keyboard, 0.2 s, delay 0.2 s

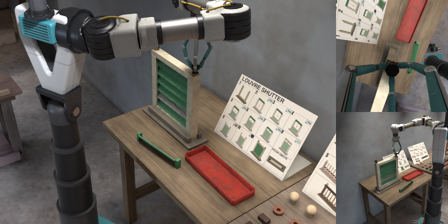R 117 820 1538, 0 100 0, -92 0 -39, 29, tips 0 -20 199, 18 11 199, -19 10 199. Base. Camera 1206, 0 56 83, 100 0 0

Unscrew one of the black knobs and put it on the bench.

> r1 q24 x15 middle 0 1 -1
